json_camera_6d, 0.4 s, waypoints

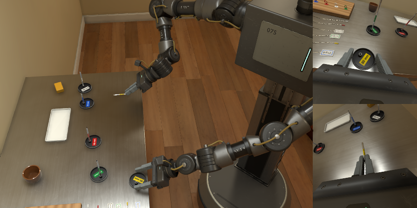R -134 -58 1521, -78 52 36, -6 -62 78, 5. L -68 283 1213, -87 34 35, 1 -71 71, 66. Camera 1961, -1 -70 -71
{"right": {"position": [-0.134, -0.058, 1.521], "rotation": [-0.628, -0.588, -0.511, -0.057, -0.620, 0.783], "gripper": 0.005}, "left": {"position": [-0.068, 0.283, 1.213], "rotation": [-0.486, -0.620, -0.616, 0.008, -0.708, 0.706], "gripper": 0.066}}

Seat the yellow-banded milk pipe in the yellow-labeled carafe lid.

{"right": {"position": [-0.124, -0.012, 1.434], "rotation": [-0.738, -0.674, -0.032, 0.131, -0.190, 0.973], "gripper": 0.000}, "left": {"position": [-0.069, 0.285, 1.214], "rotation": [-0.493, -0.617, -0.613, 0.008, -0.708, 0.706], "gripper": 0.057}}
